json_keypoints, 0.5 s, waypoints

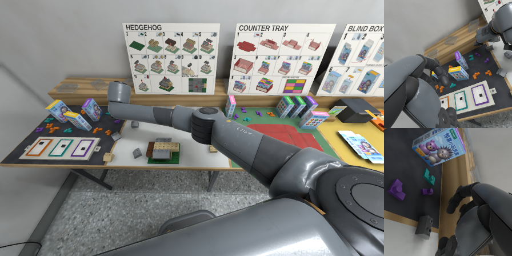R 717 186 50, 43 -24 -87, 64 76 10, 25, tips 18 17 108, 27 75 109, 6 44 75, -13 40 67. L 399 386 304, 1 -1 -100, -100 -2 -1, 22, tips 18 -20 107, 26 -73 109, 6 -44 75, -13 -40 67. Head -14 51. Camera 124 -18 498, 61 -15 -77, -24 -97 0
{"right": {"points": [665.2, 215.3, 154.0, 702.1, 169.0, 47.2, 731.2, 203.5, 51.9], "thumb": [17.8, 17.3, 108.1], "index": [26.5, 74.8, 108.7], "middle": [5.6, 43.8, 74.9], "ring": [-13.1, 40.3, 66.7]}, "left": {"points": [397.7, 387.7, 423.8, 377.6, 386.1, 303.7, 419.5, 386.8, 304.0], "thumb": [17.6, -19.8, 107.3], "index": [26.3, -72.7, 108.9], "middle": [5.6, -43.8, 74.8], "ring": [-13.1, -40.2, 66.6]}, "head": [-0.246, 0.884]}

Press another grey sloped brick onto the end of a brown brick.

{"right": {"points": [661.7, 212.2, 122.3, 702.8, 169.4, 15.6, 728.6, 206.4, 20.3], "thumb": [17.3, 17.4, 108.8], "index": [26.4, 74.9, 108.6], "middle": [5.6, 43.8, 75.0], "ring": [-13.4, 40.8, 66.2]}, "left": {"points": [397.6, 387.6, 423.8, 377.2, 386.1, 303.7, 419.6, 386.8, 304.0], "thumb": [17.7, -19.9, 107.3], "index": [25.9, -72.1, 108.8], "middle": [5.6, -43.8, 74.4], "ring": [-13.3, -40.4, 67.0]}}
